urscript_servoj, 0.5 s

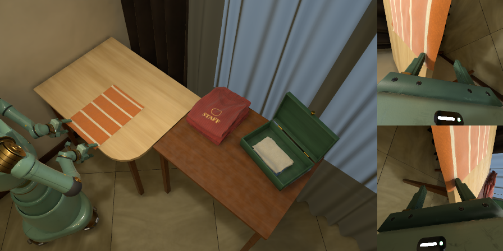R joints 24 33 -86 94 -10 -74 31, 382 -146 -18, 77 1 -64, 64 0 77, 71. L joints 27 27 -88 91 -6 -79 33, 385 110 -18, 77 0 -64, -64 0 -77, 71. Torso joints 418. Base. Camera 98 -1123 1615, 41 34 -84, 66 -75 2
servoj([0.4276, 0.5752, -1.4932, 1.6488, -0.1737, -1.2845, 0.5467]) # right
rq_move(91) # right
servoj([0.4714, 0.4685, -1.5433, 1.5929, -0.1063, -1.3759, 0.5765]) # left
rq_move(90) # left
set_torso([0.418])
set_base([0.000, 0.000, 0.0000])

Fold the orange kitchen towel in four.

servoj([0.4351, 0.5680, -1.4797, 1.6390, -0.2002, -1.2921, 0.5551]) # right
rq_move(122) # right
servoj([0.4815, 0.4648, -1.5376, 1.5823, -0.1449, -1.3709, 0.5891]) # left
rq_move(132) # left
